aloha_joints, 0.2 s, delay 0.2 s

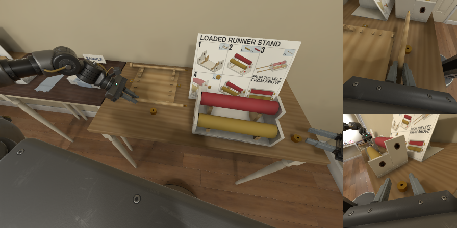R joints 33 69 -38 79 -50 51 -147, 516 -426 52, 34 89 -29, 93 -36 0, 48. L joints 84 73 -96 111 -42 22 -132, 473 318 55, 17 -70 -69, -98 -14 -10, 14. Torso joints 645. Base. Camera 120 23 525, 56 18 -81, 31 -95 0
[1.460, 1.282, -1.674, 1.940, -0.737, 0.388, -2.298, 0.13, 0.569, 1.212, -0.661, 1.379, -0.877, 0.888, -2.568, 0.44, 0.645, 0.000, 0.000, 0.000]

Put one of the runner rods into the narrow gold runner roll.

[1.421, 1.320, -1.661, 2.137, -0.712, 0.284, -2.192, 0.00, 0.570, 1.212, -0.662, 1.379, -0.878, 0.887, -2.568, 0.44, 0.645, 0.000, 0.000, 0.000]
